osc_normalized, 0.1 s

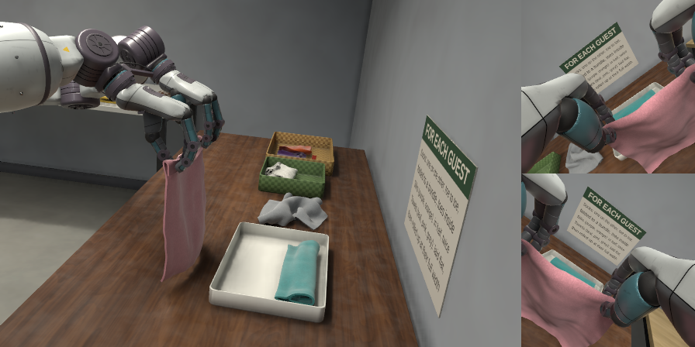R 952 -16 1083, 23 -1 -97, 97 5 23, 1, tips 22 47 152, 29 69 154, 6 68 154. L 957 161 1083, 23 -1 -97, -97 10 -23, 2, tips 22 -48 152, 30 -71 155, 6 -69 155. Base. Camera 1219 -923 1402, -10 94 -33, 99 14 9

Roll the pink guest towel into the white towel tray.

[0.047, -0.006, 0.031, 0.000, -0.017, 0.001, 1.00, 0.000, 0.000, 0.000, 0.000, 0.000, 0.000, 0.000, 0.000, 0.000, 0.052, -0.001, 0.032, -0.002, -0.017, 0.000, 1.00, 0.000, 0.000, 0.000, 0.000, 0.000, 0.000, 0.000, 0.000, 0.000, 0.000, 0.000, 0.000]
